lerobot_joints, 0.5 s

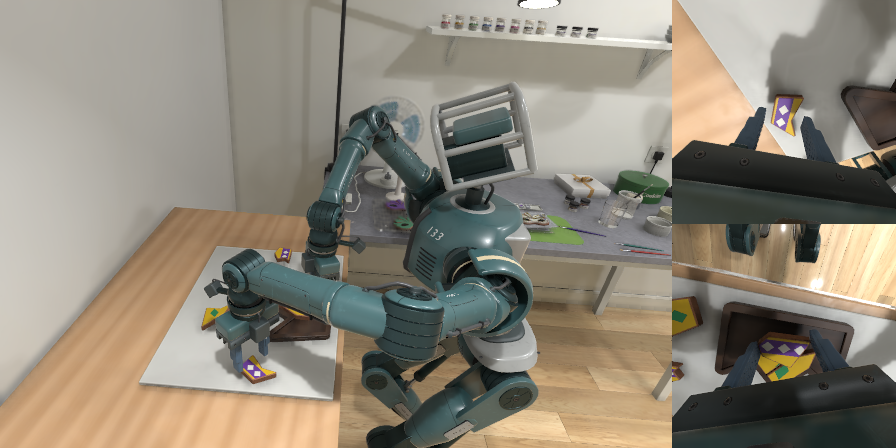R joints 137 -7 -124 92 -36 61 50, 374 72 59, 1 -1 -100, -34 94 -1, 69. L joints 122 44 -124 88 -66 82 -9, 506 274 56, -1 0 -100, -70 -71 1, 49. Torso joints 267. Base. Camera 383 867 695, -4 -87 -49, -100 2 6
{"right_j1.pos": 137.3, "right_j2.pos": -7.1, "right_j3.pos": -124.0, "right_j4.pos": 92.5, "right_j5.pos": -36.5, "right_j6.pos": 61.4, "right_j7.pos": 49.6, "right_grip.pos": 63, "left_j1.pos": 122.4, "left_j2.pos": 43.9, "left_j3.pos": -123.5, "left_j4.pos": 87.7, "left_j5.pos": -66.3, "left_j6.pos": 82.1, "left_j7.pos": -9.4, "left_grip.pos": 45, "t1.pos": 266.8, "forward.pos": 0.0, "left.pos": 0.0, "turn_left.pos": 0.0}

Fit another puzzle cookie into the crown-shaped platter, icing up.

{"right_j1.pos": 137.7, "right_j2.pos": -8.1, "right_j3.pos": -123.6, "right_j4.pos": 92.9, "right_j5.pos": -35.4, "right_j6.pos": 60.5, "right_j7.pos": 52.9, "right_grip.pos": 60, "left_j1.pos": 122.5, "left_j2.pos": 43.7, "left_j3.pos": -123.6, "left_j4.pos": 87.9, "left_j5.pos": -66.6, "left_j6.pos": 81.9, "left_j7.pos": -9.1, "left_grip.pos": 45, "t1.pos": 266.8, "forward.pos": -0.2, "left.pos": 0.0, "turn_left.pos": 0.0}
